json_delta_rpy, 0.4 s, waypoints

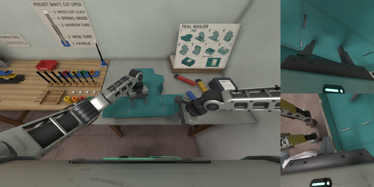R 285 -170 847, 1 42 -91, 100 -7 -2, 0. L 412 4 777, -27 -9 -96, 31 -95 0, 76. Base. Head 0 55. Camera 109 0 1326, 58 0 -82, 0 -100 0

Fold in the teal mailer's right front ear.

{"right": {"position": {"x": 22.6, "y": -28.6, "z": 13.0}, "rotation": {"roll": -4.4, "pitch": 3.0, "yaw": 7.8}, "grip": 0.65}, "left": {"position": {"x": -2.4, "y": 0.8, "z": -13.9}, "rotation": {"roll": 0.2, "pitch": 0.3, "yaw": -0.4}}, "base": {"forward": 0.0, "left": 0.0, "turn_left": 0.1}, "head": {"pan": -0.1, "tilt": -0.1}}
